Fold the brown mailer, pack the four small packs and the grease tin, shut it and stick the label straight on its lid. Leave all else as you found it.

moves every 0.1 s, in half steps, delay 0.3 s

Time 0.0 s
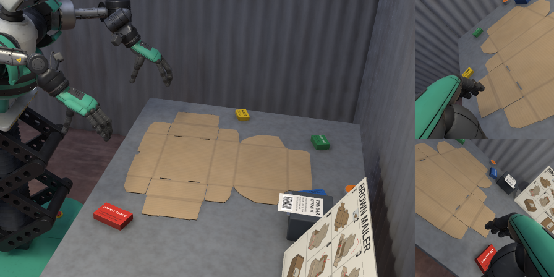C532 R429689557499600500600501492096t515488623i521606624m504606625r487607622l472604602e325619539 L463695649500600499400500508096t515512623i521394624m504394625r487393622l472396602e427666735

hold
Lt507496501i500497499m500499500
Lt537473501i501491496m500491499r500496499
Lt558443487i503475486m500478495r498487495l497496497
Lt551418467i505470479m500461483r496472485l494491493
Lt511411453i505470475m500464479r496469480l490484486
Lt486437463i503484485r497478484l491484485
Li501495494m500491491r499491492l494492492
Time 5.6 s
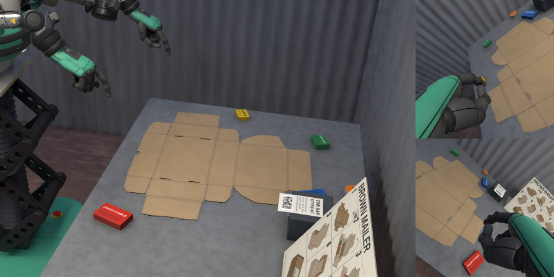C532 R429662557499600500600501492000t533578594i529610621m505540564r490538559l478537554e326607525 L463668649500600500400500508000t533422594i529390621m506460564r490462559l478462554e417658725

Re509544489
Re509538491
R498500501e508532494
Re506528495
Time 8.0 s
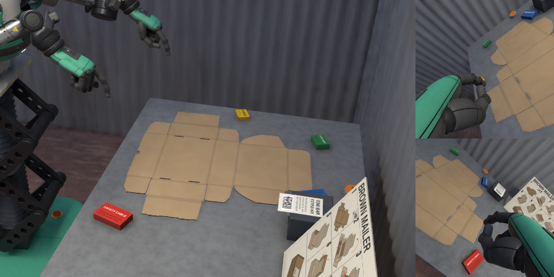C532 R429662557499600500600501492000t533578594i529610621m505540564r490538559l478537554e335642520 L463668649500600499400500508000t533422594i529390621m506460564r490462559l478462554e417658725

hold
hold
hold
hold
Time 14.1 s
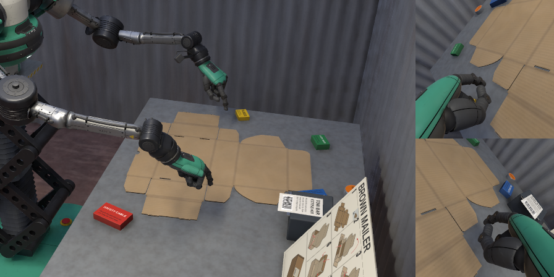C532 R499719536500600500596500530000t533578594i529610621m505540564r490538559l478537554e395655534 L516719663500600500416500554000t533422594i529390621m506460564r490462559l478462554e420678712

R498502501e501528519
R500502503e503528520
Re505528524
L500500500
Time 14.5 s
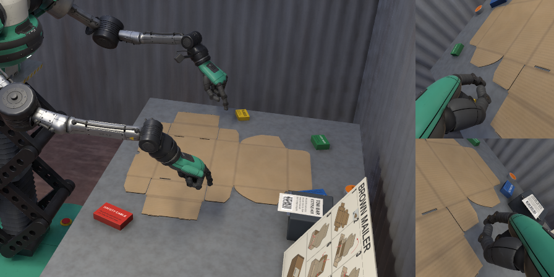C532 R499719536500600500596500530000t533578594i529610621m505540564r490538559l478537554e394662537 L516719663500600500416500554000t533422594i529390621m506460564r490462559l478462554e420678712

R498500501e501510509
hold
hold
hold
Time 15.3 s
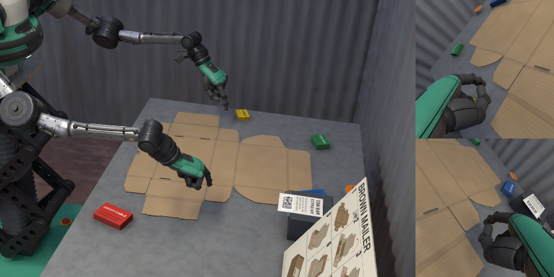C532 R499719536500600500596500529000t533578594i529610621m505540564r490538559l478537554e395668542 L516719663500600500416500554000t533422594i529390621m506460564r490462559l478462554e420678712

R497542500 L495534496
R497530502 L496528498
R498516501 L497514500
L498504501
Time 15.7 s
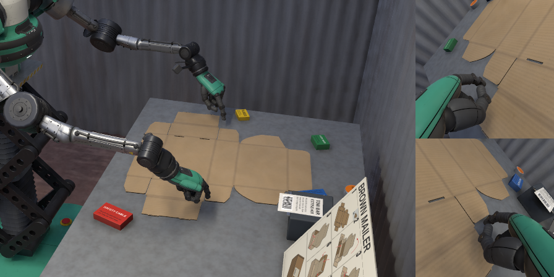C532 R498731535500600500595500530000t533578594i529610621m505540564r490538559l478537554e396669546 L514729661500600500415500553000t533422594i529390621m506460564r490462559l478462554e418681710

R497502500i499499501
hold
hold
hold
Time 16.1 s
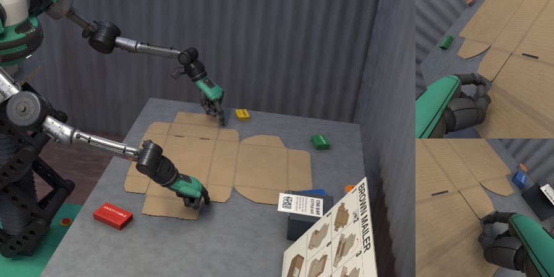C532 R498735535501600500595499530000t533578594i529610621m505540564r490538559l478537554e397670547 L514733661500600500415500553000t533422594i529390621m506460564r490462559l478462554e417682709

hold
hold
L500502500
hold
R500504500 L502504499
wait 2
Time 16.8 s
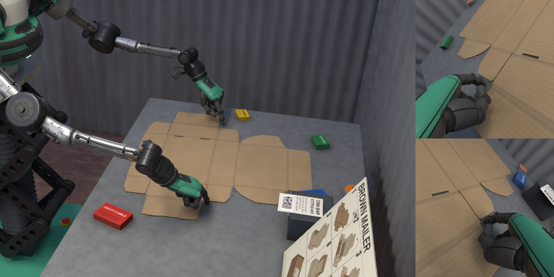C532 R498735535501600500595499530000t533578594i529610621m505540564r490538559l478537554e397670547 L514733661500600500415500553000t533422594i529390621m506460564r490462559l478462554e417682709

L500500500
hold
R499504498500500503500
hold
Ri500499500
hold
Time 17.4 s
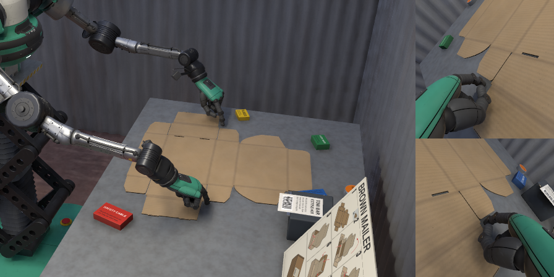C532 R498735535501600500595499530000t533578594i529610621m505540564r490538559l478537554e397670547 L514734661500600500415500553000t533422594i529390621m506460564r490462559l478462554e417682709

R498502501
R498502501 L500502500
L500504500
hold
hold
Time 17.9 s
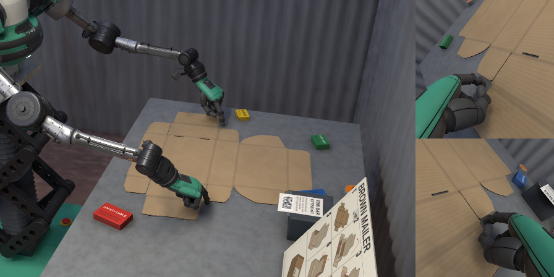C532 R498735535501600501595499531000t533578594i529610621m505540564r490538559l478537554e397670547 L514734661500600500415500553000t533422594i529390621m506460564r490462559l478462554e417682709

Ri499499501
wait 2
L502500499
Ri500498501 L502502499
hold
L500504500
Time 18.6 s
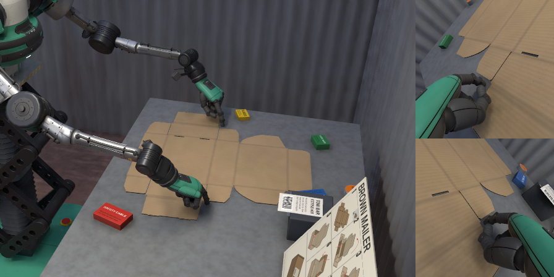C532 R498735535501600500595499530000t533578594i529610621m505540564r490538559l478537554e397670547 L514734661500600500415500553000t533422594i529390621m506460564r490462559l478462554e417682709

Ri500499500
hold
hold
R495504504 L495500496
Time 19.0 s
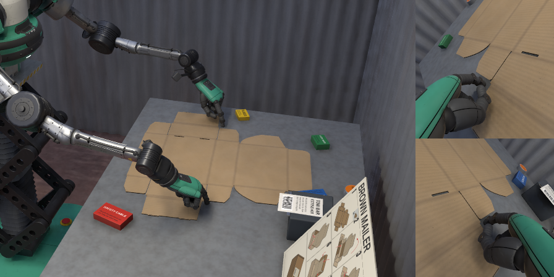C532 R498735535501600501595499530000t533578594i529610622m505540564r490538559l478537554e397670547 L514735661500600500415500553000t533422594i529390621m506460564r490462559l478462554e417682709

R485502511 L484502492
R472502516498500504500 L474504494
R465504516 L468504504
R455504520 L462504516
R446506525500502503500i501497501 L455504520501502502500i501502501
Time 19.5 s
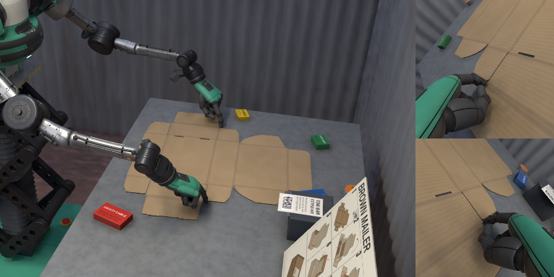C532 R496735537500600500595500530000t533578594i528611621m505540564r490538559l478537554e395672546 L512735660500600500415500553000t533422594i529390621m506460564r490462559l478462554e416683709

R438506528 L451506524501504502500
R434506528500502503500i502496502 L446508525
R434508528500502503500i502495502 L445508526500504503500i501504502
R434508528 L445510526i501505502
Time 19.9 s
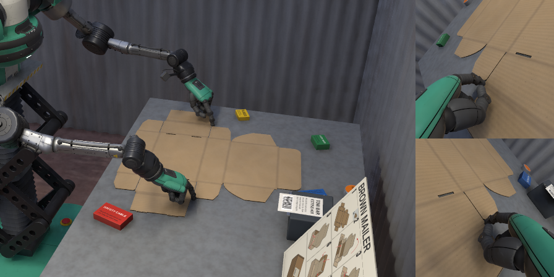C532 R486735541500600499596500529000t533578594i527612621m505540564r490538559l478537554e383678540 L503735663501600500416501554000t533422594i528388620m506460564r490462559l478462554e410686716

R432510530501502504500i503495502 L445510526502504503500
R431510531i503494502 L443510527502504503500
R431510531499500506500 L443512527502504503500i501507503
R434510531499500506500 L443512527501504504500i501508503
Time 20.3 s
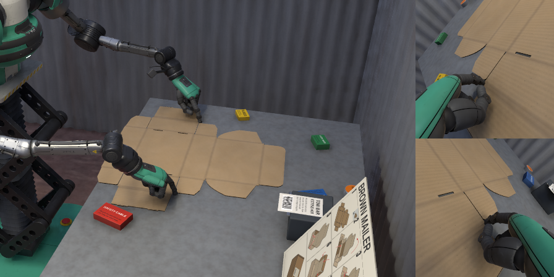C532 R473735547501600499596499527000t533578594i528612621m505540564r490538559l478537554e368682534 L492736669501600499417502555000t533422594i528386620m506460564r490462559l478462554e401688725

R435510530499502506500i502493502 L446512525502504506500
R440510527i502492502 L451512524504504505500i501510503
R449512522499500506500 L458512521504504505500
R461510518 L466512515i502511504
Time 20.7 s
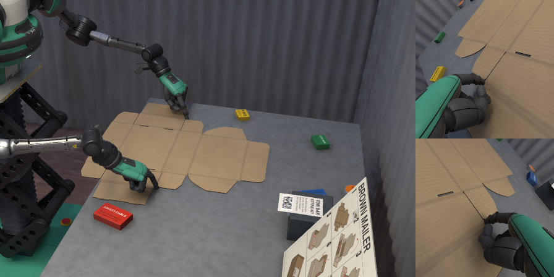C532 R459735553502600500597498525000t533578594i529612621m505540564r490538559l478537554e354682530 L481736674502600498418503557000t533422594i528386620m506460564r490462559l478462554e391686735

Ri502492503 L483512510
R497508500 L501510509i501512504
R505508494i502491503 L509510506i501513504
Ri501491503 Li499513504
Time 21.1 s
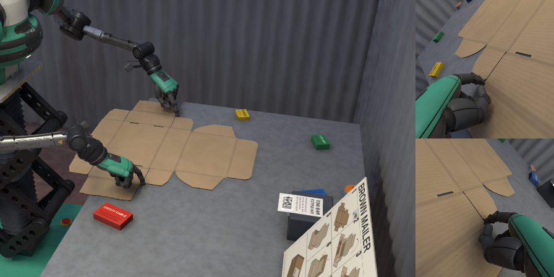C532 R450735557502600500597498524000t533578594i529612620m505540564r490538559l478537554e345680528 L473736678502600499418503558000t533422594i529386620m506460564r490462559l478462554e384683741

L501512504
hold
Ri499493503 Li497511504
R503500498499500508500i498493503 L501502504505500506500i496512504
